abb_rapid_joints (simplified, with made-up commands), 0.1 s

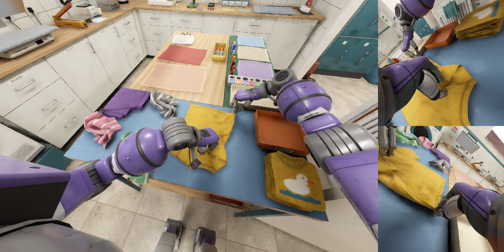R joints 76 19 -42 41 85 -76 -76, 601 -124 41, 1 9 -100, 17 98 9, 0, tips 15 43 124, 22 52 126, 4 46 125, -13 47 121. L joints 36 27 -47 128 24 -79 16, 356 -7 40, 3 -3 -100, -71 71 -4, 24, tips 15 -27 124, 21 -67 125, 4 -66 125, -13 -67 122. Torso joints 497. Base. Camera 121 16 501, 58 13 -80, 21 -98 0
T_ROB_R: MoveAbsJ [76.1,18.8,-42.2,40.8,85.0,-75.9,-75.7], v10, fine, tool0;
T_ROB_R: g_MoveTo 0.0;
T_ROB_R: Set_thumb [14.6,42.5,124.4];
T_ROB_R: Set_index [22.4,51.9,126.1];
T_ROB_R: Set_middle [4.1,46.2,125.4];
T_ROB_R: Set_ring [-13.0,46.7,121.2];
T_ROB_L: MoveAbsJ [35.6,26.7,-47.5,128.4,24.4,-78.8,16.4], v10, fine, tool0;
T_ROB_L: g_MoveTo 24.5;
T_ROB_L: Set_thumb [15.4,-27.1,124.1];
T_ROB_L: Set_index [21.0,-66.7,125.2];
T_ROB_L: Set_middle [4.1,-66.4,125.0];
T_ROB_L: Set_ring [-12.9,-67.4,121.9];
Set_torso [496.5];
Set_base [0.0,0.0,0.0];

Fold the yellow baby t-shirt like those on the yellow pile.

T_ROB_R: MoveAbsJ [76.4,18.7,-42.7,41.2,84.4,-75.9,-74.8], v20, fine, tool0;
T_ROB_R: Set_thumb [16.8,60.7,116.8];
T_ROB_R: Set_index [19.9,39.6,121.2];
T_ROB_R: Set_middle [4.7,41.3,122.9];
T_ROB_R: Set_ring [-12.9,46.6,121.1];
T_ROB_L: MoveAbsJ [36.4,26.7,-47.7,128.3,25.6,-79.3,15.5], v40, fine, tool0;
T_ROB_L: g_MoveTo 26.5;
T_ROB_L: Set_thumb [15.4,-24.1,124.1];
T_ROB_L: Set_index [21.0,-69.7,125.2];
T_ROB_L: Set_middle [4.1,-69.3,125.1];
T_ROB_L: Set_ring [-12.9,-70.4,121.9];
